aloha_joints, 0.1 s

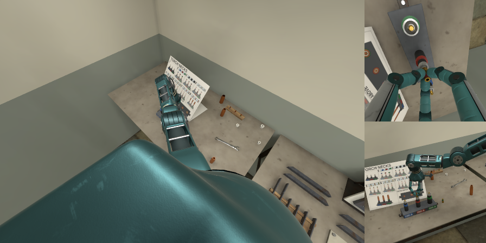R joints -64 54 39 -26 -98 -79, 339 495 135, -18 15 -97, -75 61 24, 5, tips 0 -9 152, 11 6 152, -10 6 152. Torso joints 787. Base. Camera 76 52 817, 34 40 -85, 76 -65 0
[-1.115, 0.944, 0.673, -0.449, -1.708, -1.386, 0.04, 0.000, -0.009, 0.152, 0.011, 0.006, 0.152, -0.010, 0.006, 0.152, 0.787, 0.000, 0.000, 0.000]

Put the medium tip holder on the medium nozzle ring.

[-1.113, 1.011, 0.525, -0.354, -1.832, -0.899, 0.00, 0.000, -0.003, 0.150, -0.002, 0.001, 0.145, 0.002, 0.004, 0.146, 0.787, 0.000, 0.000, 0.000]
